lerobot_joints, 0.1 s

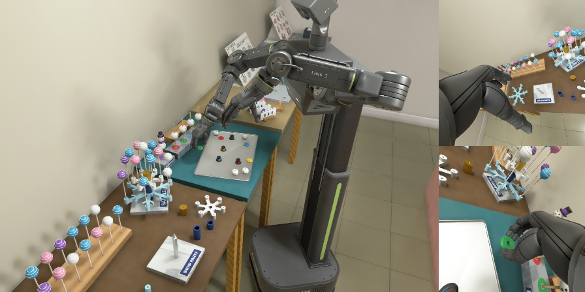R joints 59 49 -100 99 25 -37 61, 496 -171 86, 0 0 -100, 92 38 0, 23, tips 12 23 104, 20 58 105, 6 58 105, -8 33 49, -18 34 44. L joints 18 114 2 118 103 -64 29, 427 376 532, 0 0 -100, -100 0 0, 81, tips 13 10 103, 18 -89 104, 3 -90 105, -11 -90 102, -24 -88 86. Torso joints 891. Base. Camera 638 1276 1058, -13 -82 -56, -99 16 0
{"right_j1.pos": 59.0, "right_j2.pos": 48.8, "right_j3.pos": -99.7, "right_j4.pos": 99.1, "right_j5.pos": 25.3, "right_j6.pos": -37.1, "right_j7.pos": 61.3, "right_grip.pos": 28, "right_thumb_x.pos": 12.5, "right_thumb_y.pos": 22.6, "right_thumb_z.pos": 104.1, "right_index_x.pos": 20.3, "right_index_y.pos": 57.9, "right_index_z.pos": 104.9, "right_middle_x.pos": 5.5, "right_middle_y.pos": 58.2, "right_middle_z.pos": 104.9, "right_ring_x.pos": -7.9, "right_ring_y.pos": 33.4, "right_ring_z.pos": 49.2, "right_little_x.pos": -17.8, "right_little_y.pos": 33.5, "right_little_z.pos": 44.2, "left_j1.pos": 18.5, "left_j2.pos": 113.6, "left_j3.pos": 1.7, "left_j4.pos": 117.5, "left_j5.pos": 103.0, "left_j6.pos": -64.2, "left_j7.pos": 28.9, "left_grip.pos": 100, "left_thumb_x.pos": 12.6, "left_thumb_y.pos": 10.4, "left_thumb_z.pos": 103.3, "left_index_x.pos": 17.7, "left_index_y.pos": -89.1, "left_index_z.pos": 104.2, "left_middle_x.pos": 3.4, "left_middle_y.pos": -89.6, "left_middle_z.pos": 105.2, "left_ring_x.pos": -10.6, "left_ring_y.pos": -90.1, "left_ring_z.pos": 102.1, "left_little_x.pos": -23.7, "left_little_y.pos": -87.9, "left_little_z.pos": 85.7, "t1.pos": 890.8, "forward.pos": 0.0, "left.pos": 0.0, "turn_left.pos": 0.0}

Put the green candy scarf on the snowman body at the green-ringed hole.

{"right_j1.pos": 60.0, "right_j2.pos": 52.9, "right_j3.pos": -93.3, "right_j4.pos": 105.5, "right_j5.pos": 25.2, "right_j6.pos": -54.3, "right_j7.pos": 76.4, "right_grip.pos": 10, "right_thumb_x.pos": 13.5, "right_thumb_y.pos": 35.1, "right_thumb_z.pos": 101.1, "right_index_x.pos": 19.2, "right_index_y.pos": 51.5, "right_index_z.pos": 104.0, "right_middle_x.pos": 5.4, "right_middle_y.pos": 52.7, "right_middle_z.pos": 103.7, "right_ring_x.pos": -8.0, "right_ring_y.pos": 34.3, "right_ring_z.pos": 48.1, "right_little_x.pos": -17.7, "right_little_y.pos": 34.3, "right_little_z.pos": 43.3, "left_j1.pos": 18.3, "left_j2.pos": 113.7, "left_j3.pos": 1.8, "left_j4.pos": 117.5, "left_j5.pos": 102.9, "left_j6.pos": -64.1, "left_j7.pos": 28.9, "left_grip.pos": 100, "left_thumb_x.pos": 12.6, "left_thumb_y.pos": 10.4, "left_thumb_z.pos": 103.3, "left_index_x.pos": 17.7, "left_index_y.pos": -89.1, "left_index_z.pos": 104.2, "left_middle_x.pos": 3.4, "left_middle_y.pos": -89.6, "left_middle_z.pos": 105.2, "left_ring_x.pos": -10.6, "left_ring_y.pos": -90.1, "left_ring_z.pos": 102.1, "left_little_x.pos": -23.7, "left_little_y.pos": -87.9, "left_little_z.pos": 85.7, "t1.pos": 890.9, "forward.pos": 0.0, "left.pos": 0.0, "turn_left.pos": 0.0}
